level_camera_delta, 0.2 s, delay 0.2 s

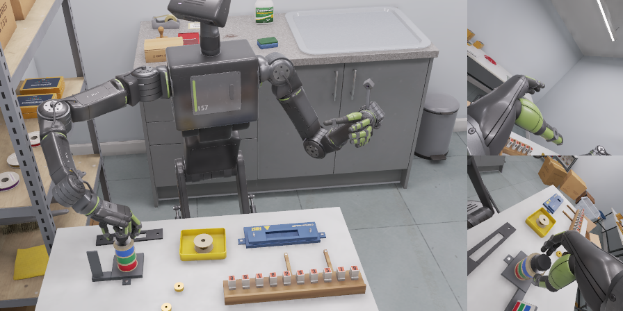R -345 1039 1093, 0 100 1, 97 0 24, 47, tips 15 16 124, 24 78 126, 7 78 125, -10 40 64, -22 39 56. L 274 796 1251, -90 -9 -42, -43 29 85, 96, tips 15 12 123, 21 -106 124, 4 -106 125, -13 -107 122, -28 -104 102. Base. Camera 2023, -2 58 82, 100 3 0

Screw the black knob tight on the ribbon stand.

R501500501500402500499t500500500i500500500m500500500r500500502l501500503 L500500501500500500500 B500500500
